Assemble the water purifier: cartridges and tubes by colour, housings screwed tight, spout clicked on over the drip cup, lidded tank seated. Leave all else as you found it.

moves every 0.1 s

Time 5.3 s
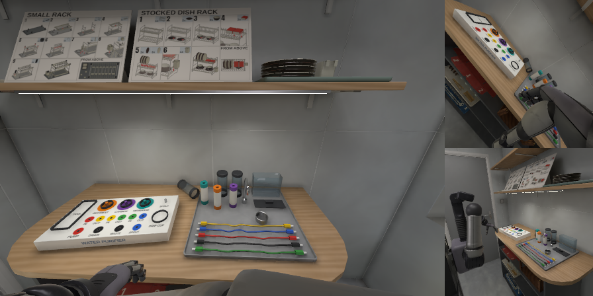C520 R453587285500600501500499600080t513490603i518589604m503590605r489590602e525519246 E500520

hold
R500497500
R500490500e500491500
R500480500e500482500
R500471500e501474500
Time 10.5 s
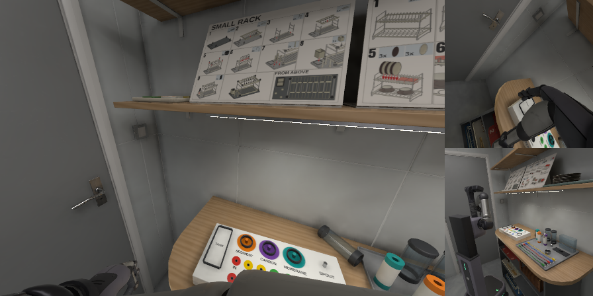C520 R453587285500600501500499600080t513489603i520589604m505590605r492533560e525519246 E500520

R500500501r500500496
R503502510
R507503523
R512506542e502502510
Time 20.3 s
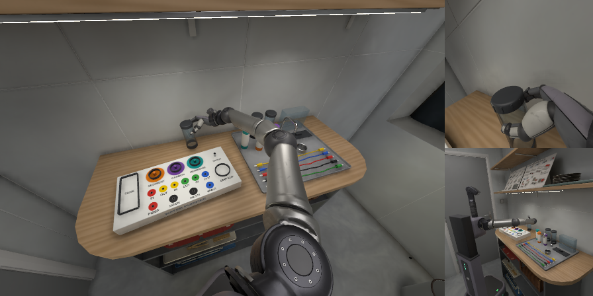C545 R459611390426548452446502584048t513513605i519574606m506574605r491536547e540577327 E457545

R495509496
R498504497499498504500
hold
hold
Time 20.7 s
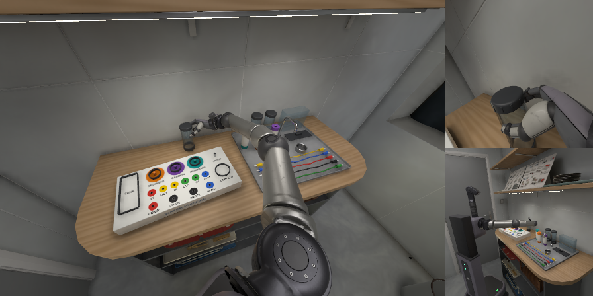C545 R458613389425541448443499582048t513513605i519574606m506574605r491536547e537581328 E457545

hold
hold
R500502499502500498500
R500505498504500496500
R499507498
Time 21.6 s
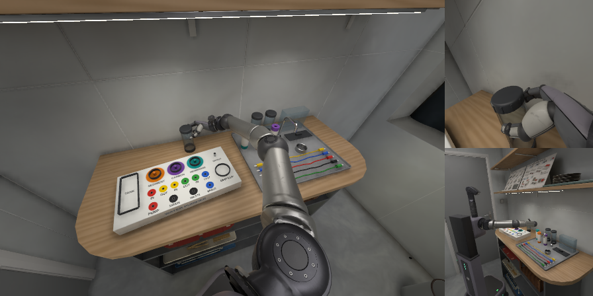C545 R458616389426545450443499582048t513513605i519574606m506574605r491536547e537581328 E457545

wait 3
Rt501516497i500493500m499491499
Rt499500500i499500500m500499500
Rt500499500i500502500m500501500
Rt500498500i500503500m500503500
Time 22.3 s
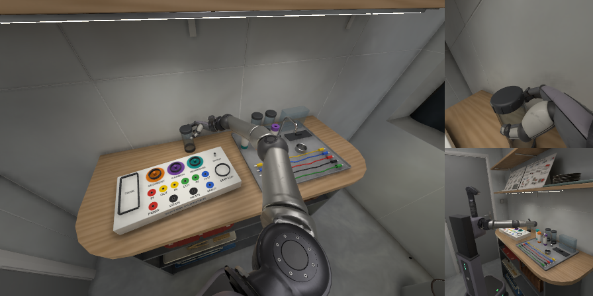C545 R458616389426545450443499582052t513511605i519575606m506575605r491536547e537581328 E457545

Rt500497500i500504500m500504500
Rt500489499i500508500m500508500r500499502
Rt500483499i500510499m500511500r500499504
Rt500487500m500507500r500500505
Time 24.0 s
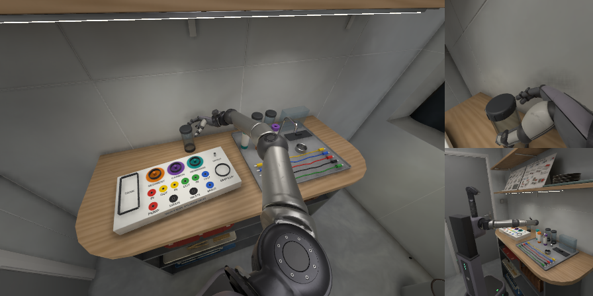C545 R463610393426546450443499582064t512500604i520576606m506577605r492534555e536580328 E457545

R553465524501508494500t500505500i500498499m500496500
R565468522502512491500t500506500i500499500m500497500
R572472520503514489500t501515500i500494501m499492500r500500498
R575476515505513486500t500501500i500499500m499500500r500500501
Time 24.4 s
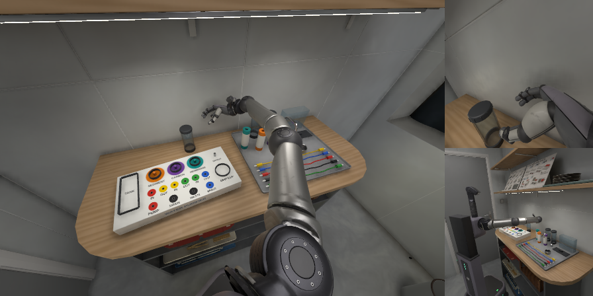C545 R483601401426554460454502589049t513510605i520573606m505572605r492534554e544574327 E457545

R576480510508512483500t500497500m500502500r500500501
R577485504511509478500r500500501e543491480
R577489497514507474500
R576493489516503471500
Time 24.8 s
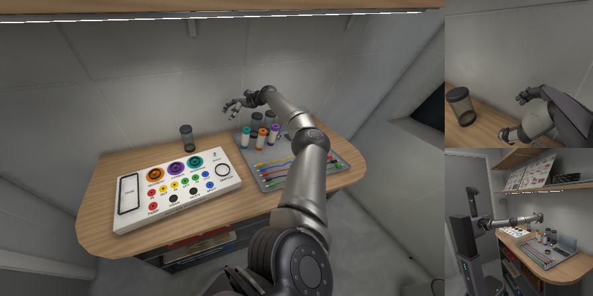C545 R509597403438574475464501593057t512505605i520574605m505575605r492534556e557570321 E457545

R573495481518498468500
R569497475518493466500
R565498470518490465500
R559501468516488466500
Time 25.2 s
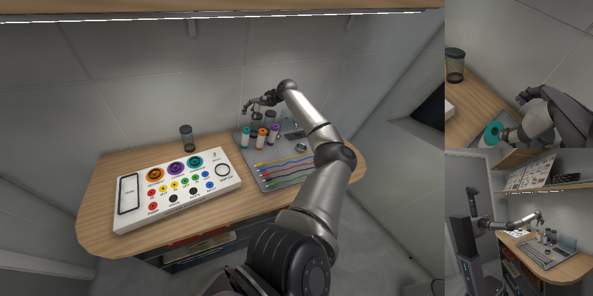C545 R532596396470595490457496590057t512504605i520574605m505575605r492534556e571574312 E457545

R553505468514487468500
R542511473511488473500
R528517481507491481500
R515517489504494489500
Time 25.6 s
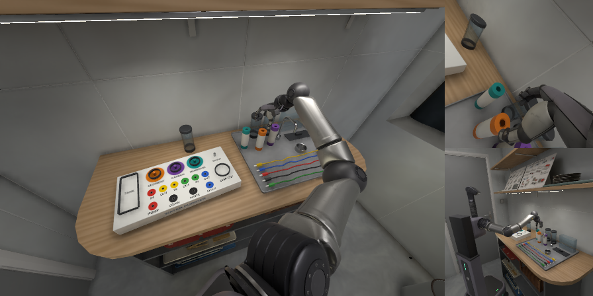C545 R546600389497600500446499584057t512504605i520574605m505575605r492534556e578584304 E457545

R506512494
hold
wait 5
R498500500
hold
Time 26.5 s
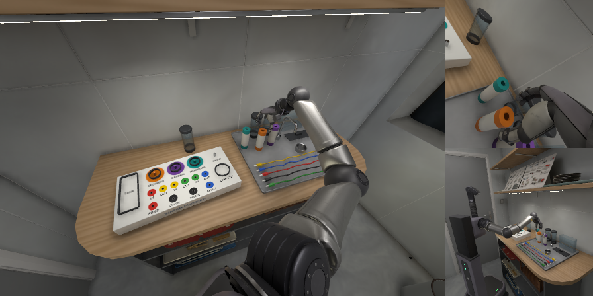C545 R547603388500600500445500583057t512504605i520574605m505575605r492534556e579585302 E457545

hold
hold
R500510500
R501521501t500504500i500495500m500496500
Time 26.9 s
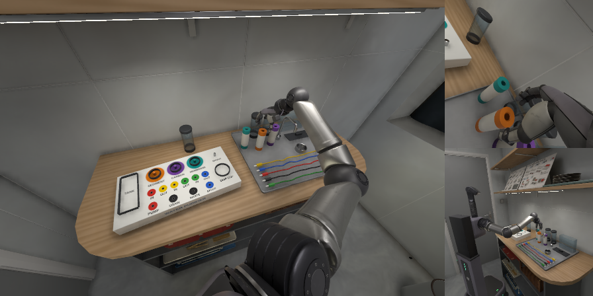C545 R547604388500600500445500583057t512505605i520574605m505575605r492534556e579585303 E457545

R502530501t500505500i500494500m500495500
R501530500t500505500i500494500m500495500
R500521499t500504500i500495500m500495500
Rt500504500i500495500m500495500
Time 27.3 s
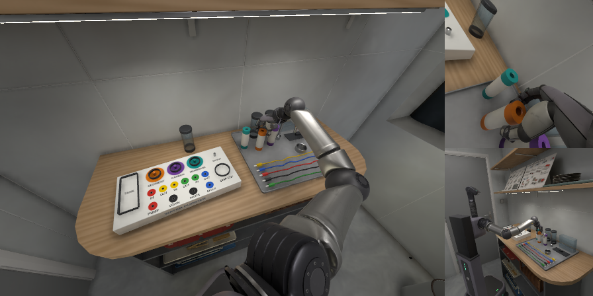C545 R548613388500600500445500583045t513510605i520567605m505568605r492534556e580588301 E457545

Rt500504500i500495500m500495500
Rt500504500i500495500m500495500
Rt500504500i500496500m500495500
Rt500504500i500495500m500495500
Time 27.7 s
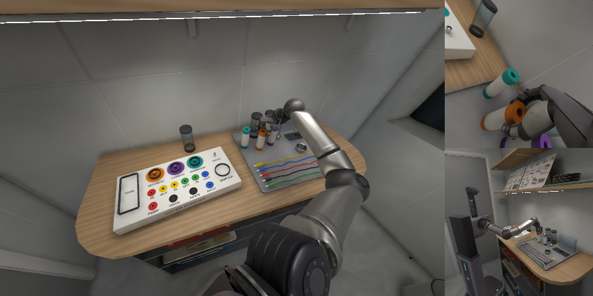C545 R548613388500600500445500583035t513514605i520561605m505562605r492534556e580588300 E457545

Rt500504500i500496500m500495500
Rt500499500i500498500m500501500
R499499500t500508499i500498500m500497499r500500499
Rt501517497i499494499m500493498r500500497
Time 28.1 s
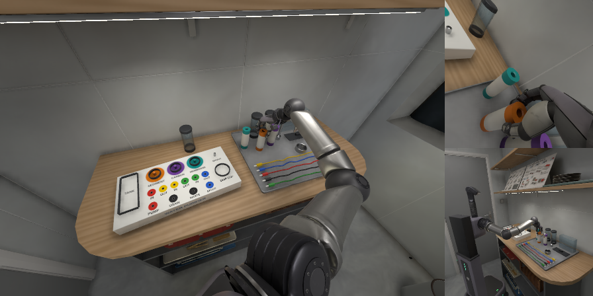C545 R548613389500600500445500583032t513515605i520560605m505561605r492534555e580588300 E457545

Rt502523494i499491497m500490496
Ri499490497
R498493498t502522494i499488497m499488496r500500498
R496483497r500500498
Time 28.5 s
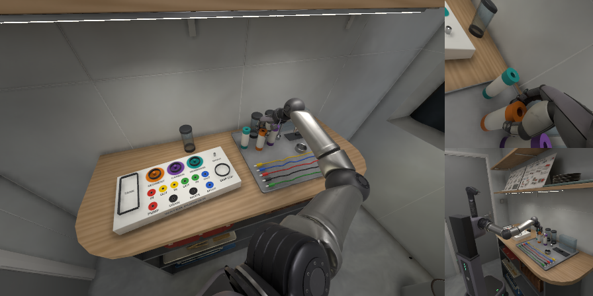C545 R547613388500600500445500583030t513517604i520559605m505561605r492534552e580588300 E457545

R486474490500499500500r500500498
R469472480500497500500m500488497r500500498
R453474468500495500500
R441477460500493500500t501522494r500500498
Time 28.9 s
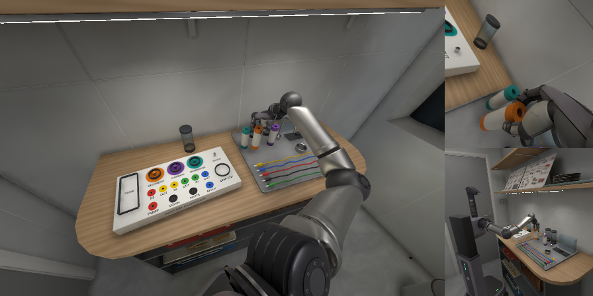C545 R538604382500600500442500581030t513517605i520559605m505560605r492534550e580587301 E457545

R436478456500493500500
R434479454499493500500
R433480454499493500500r500501499
R432480455499493500500
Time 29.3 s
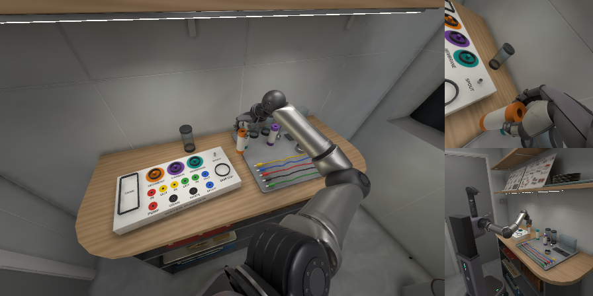C545 R517598368500600500436500577030t513517605i520559605m505560605r492534548e580586302 E457545

R431482457500492500500
R429483460500492500500
R427486463500492500500r500501499
R426488466499492500500
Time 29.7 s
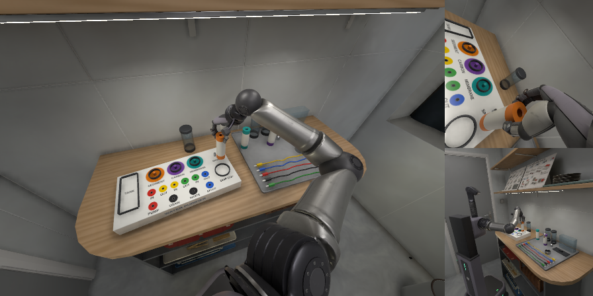C545 R495593356501600501430500571030t513517605i520559605m505560605r492535547e575578308 E457545

R424491469499493500500
R423494473499493500500
R421496476500493501500
R420498479500493501500
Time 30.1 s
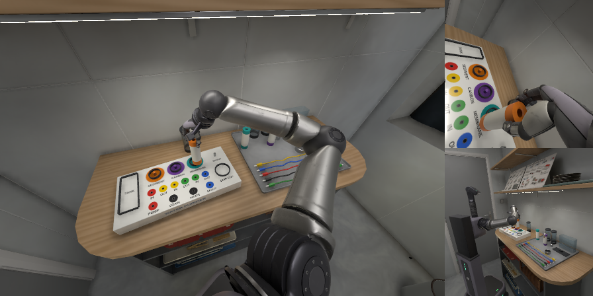C545 R470591348501600500424500565030t513517605i520559605m505560605r492536547e562565317 E457545

R419498480500492501500e438466521
R419499482500493500500
R422501483500493501500
R426503484500493501500
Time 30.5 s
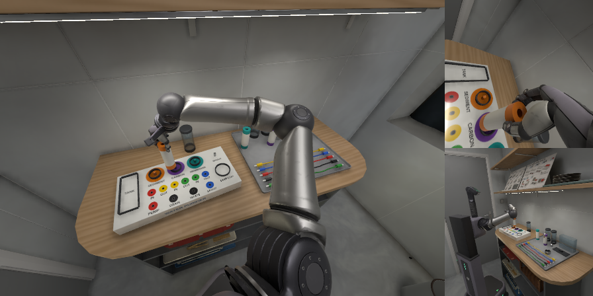C545 R445591342501600500419501559030t513517605i520559605m505560605r492536547e541553323 E457545

R439506486500494501500
R456509490
R473510494
R487508497501499501500
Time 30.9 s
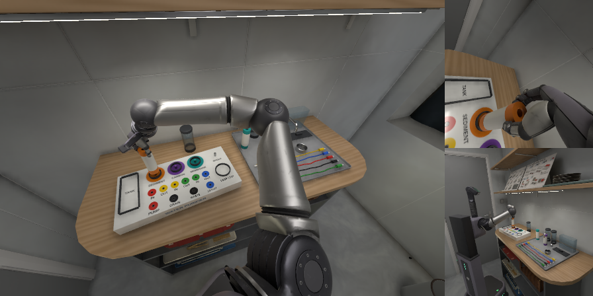C545 R431594339501600500417501556030t513517605i520559605m505560605r492536547e527550324 E457545

hold
hold
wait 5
R501498498
hold
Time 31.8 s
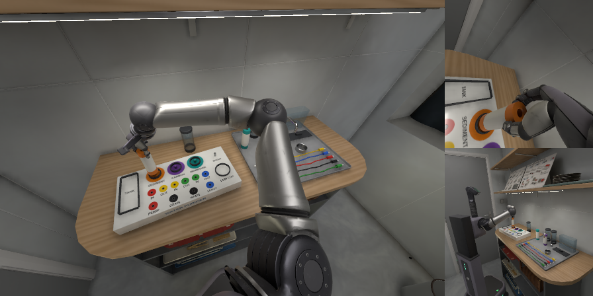C545 R430595339500600500416500555030t513517605i520559605m505560605r492536547e525550324 E457545

hold
hold
hold
R498504500502500499500
R497509500503500499500
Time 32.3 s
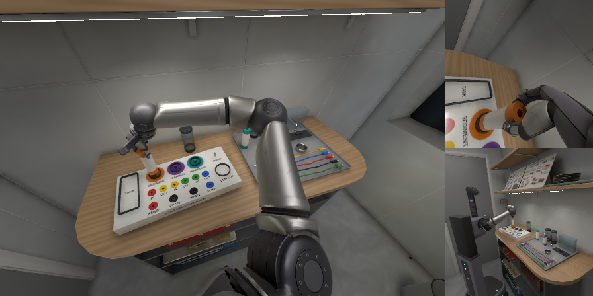C545 R430595339500600501417500555030t513517605i520559605m505560605r492536547e525550324 E457545

R496514500e495506502
R497515500502500499500
R499514500
R500511499
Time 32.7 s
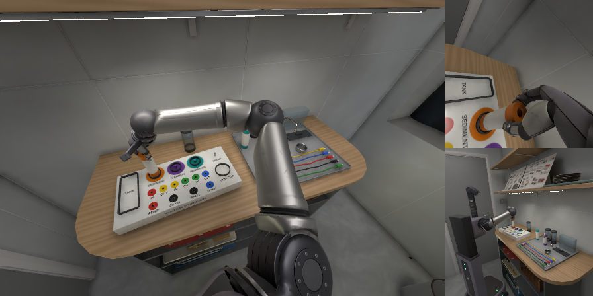C545 R429600339501600503416499555030t513517605i520559605m505560605r492536547e524552325 E457545

R500508498
hold
hold
R500500499
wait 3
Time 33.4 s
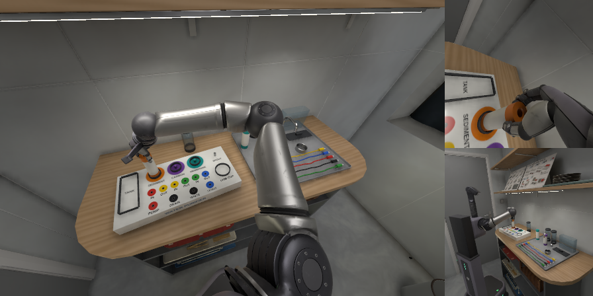C545 R429602339501600503416499555030t513517605i520559605m505560605r492536547e524552325 E457545

hold
R500501499
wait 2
Rt502517496i498492498m500491497
Rt501506499i499497499m500497499
Rt500499500i500501500m500501500
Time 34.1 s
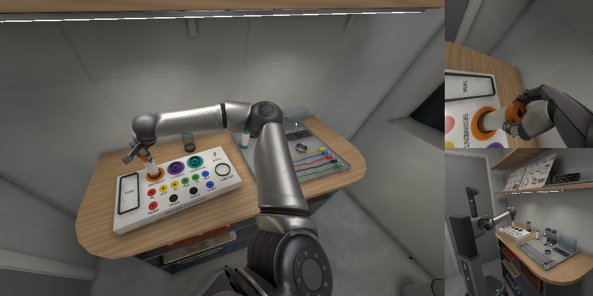C545 R429602339501600503417499555031t513516605i520559605m506561605r492536547e524552325 E457545

Rt500498500i501502500m500502500
Rt500497500i501503500m500503500
R499500499t500496500i500504500m500504500
Rt500490500i500512500m500511500r500499504
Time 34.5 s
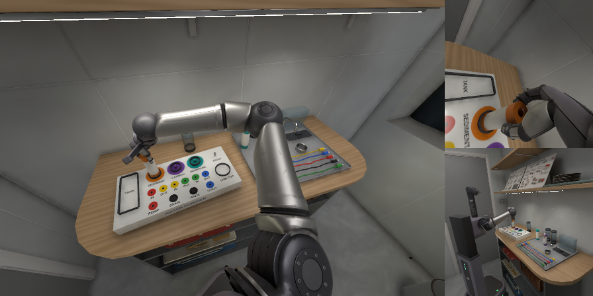C545 R429602339501600503417499555039t513512605i521564605m506565605r492536547e524553325 E457545

hold
Rt500494500i499508500r500500505
Rr500499505
hold
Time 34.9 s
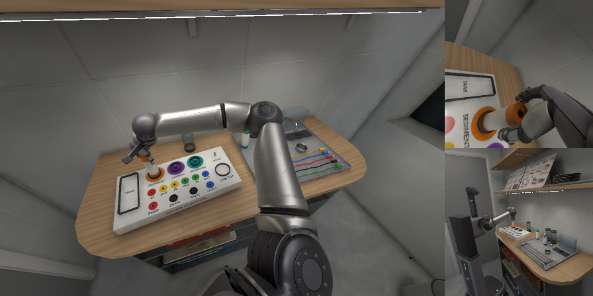C545 R429602339501600503416499555056t513505605i520573605m506574605r492534554e524553325 E457545

hold
Rr500500501
R500498498
R500497498
R500491498
R501483499i500501500m500501500
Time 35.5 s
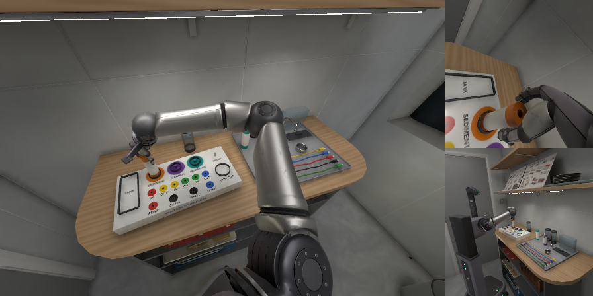C545 R429601339501600503416499555056t513504605i520573605m506574605r492534555e524552325 E457545

R507471502
R517462507500501500500
R536464515500502500500e534499498
R554471522500503500500
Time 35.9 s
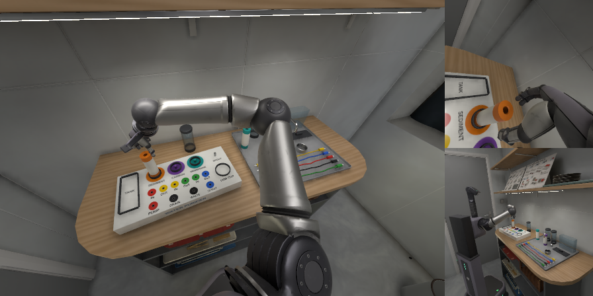C545 R434591341501600503417499556057t513504605i520574605m506574605r492534555e529550324 E457545

R567482528499503500500
R574489530499503500500
R575493531499503500500
R575496531500504500500
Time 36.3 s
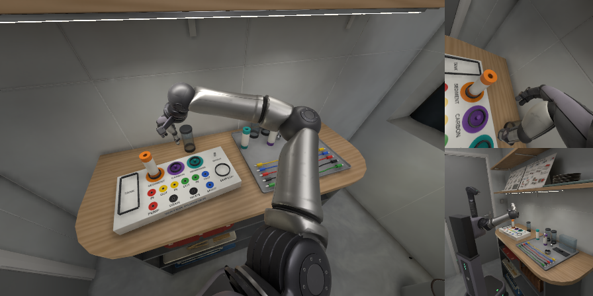C545 R456587351501600502419499559057t513504605i520574605m506574605r492534555e548555322 E457545

R575498531500504500500
R575499531500504500500
R575500531500504500500
R575500531500504500500
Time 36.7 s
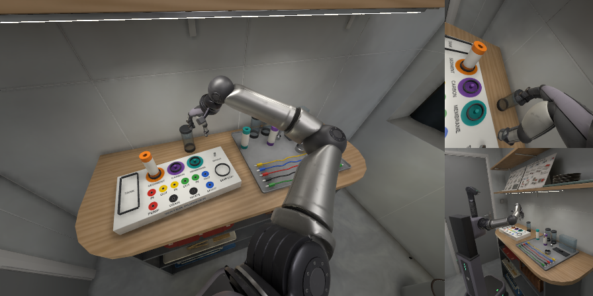C545 R480586361500600502422499562057t513504605i520574605m506574605r492534555e563565316 E457545

R575501532
R575502532499504499500
R575504532499504499500
R575506532499504499500
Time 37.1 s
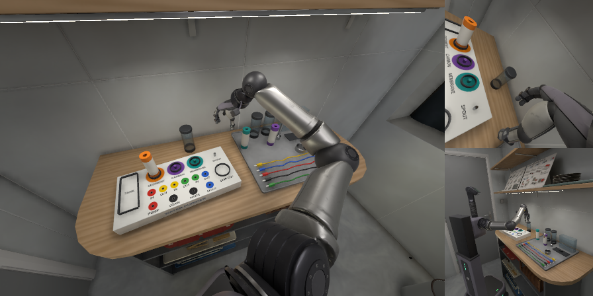C545 R504587372500600501424499565057t513504605i520574605m506574605r492534555e572574311 E457545

R575508532500504500500
R575509532500504500500
R574510532500504500500
R574512531500504499500
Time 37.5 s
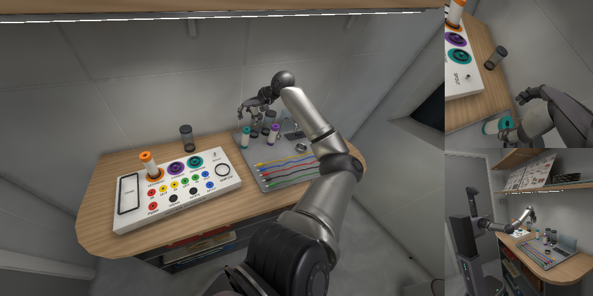C545 R529590382500600500427500568057t513504605i520574605m506574605r492534555e575579308 E457545

R574513531500504499500
R573514531500504499500
R569517529
R560521526500503499500
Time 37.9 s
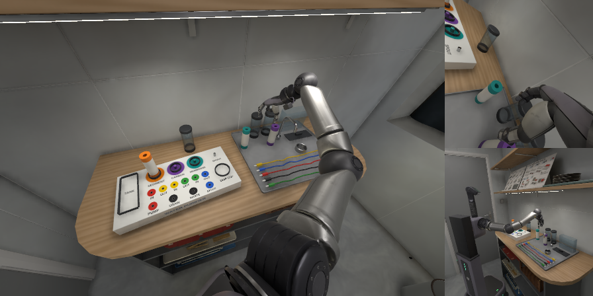C545 R552595392500600500430500571057t513504605i520574605m506574605r492534555e574577309 E457545

R544523519501503499500
R528522512
R514515505
hold
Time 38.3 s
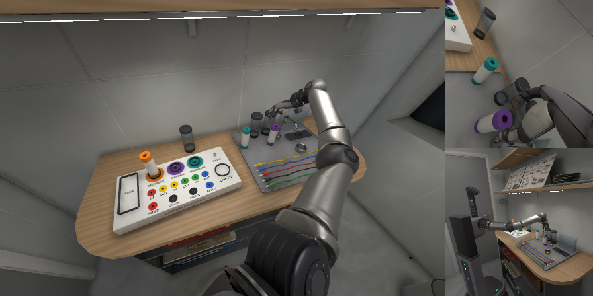C545 R564602397500600500431500573057t513504605i520574605m506574605r492534555e572575311 E457545

hold
R499500499
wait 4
R498499499
hold
hold
R498499499
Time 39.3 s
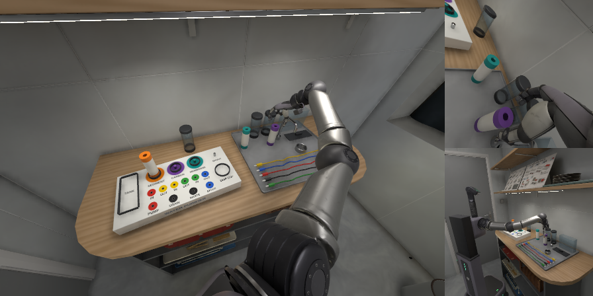C545 R564603398500600500432500573057t513504605i520574605m506574605r492534555e572575311 E457545

hold
hold
R499510499t500504500i500495500m500495500
R500521498
R501530498t500504500i500495500m500495500
